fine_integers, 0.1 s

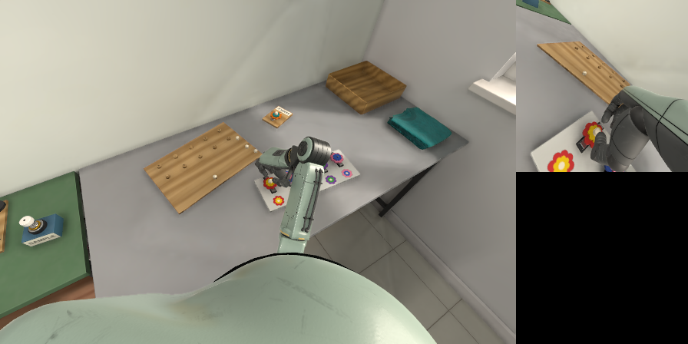R 547 181 48, 0 0 -100, 33 94 0, 10, tips 22 35 129, 24 77 131, 8 52 89, -14 48 79. Base. Head 24 54. Camera 97 30 741, 54 24 -81, 41 -91 0
54713,18128,4773,5317,30956,46,1041,2178,3492,12891,2374,7684,13081,805,5201,8936,-1351,4825,7921,0,0,0,4200,9438

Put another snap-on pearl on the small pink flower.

54522,18810,6063,5313,30964,47,1077,2184,3492,12890,2372,7679,13074,742,5206,8888,-1350,4821,7954,0,-1,1,4194,9437
